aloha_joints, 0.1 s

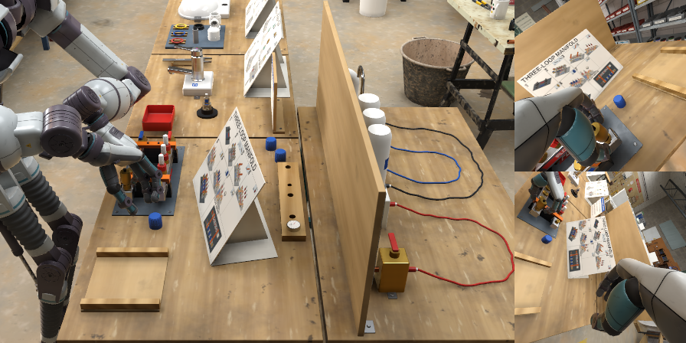R joints 107 108 -95 120 98 -47 -56, 490 -581 336, 37 -30 -88, 57 82 -3, 36, tips 21 30 153, 30 86 155, 5 87 155. L joints 50 16 -83 131 4 -107 74, 360 -154 111, 0 0 -100, -97 24 0, 44, tips 22 -26 153, 30 -90 154, 6 -90 155. Torso joints 542. Base. Camera 731 -1713 1185, 2 83 -56, 100 -2 1
[0.873, 0.276, -1.452, 2.284, 0.070, -1.865, 1.290, 0.37, 0.022, -0.026, 0.153, 0.030, -0.090, 0.154, 0.006, -0.090, 0.155, 1.873, 1.877, -1.654, 2.087, 1.703, -0.821, -0.985, 0.30, 0.021, 0.030, 0.153, 0.030, 0.086, 0.155, 0.005, 0.087, 0.155, 0.542, 0.000, 0.000, 0.000]

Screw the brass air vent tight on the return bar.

[0.874, 0.275, -1.454, 2.284, 0.069, -1.868, 1.288, 0.36, 0.022, -0.027, 0.153, 0.030, -0.089, 0.154, 0.006, -0.089, 0.155, 1.873, 1.877, -1.653, 2.087, 1.703, -0.822, -0.984, 0.30, 0.021, 0.030, 0.153, 0.030, 0.086, 0.155, 0.005, 0.086, 0.155, 0.542, 0.000, 0.000, 0.000]
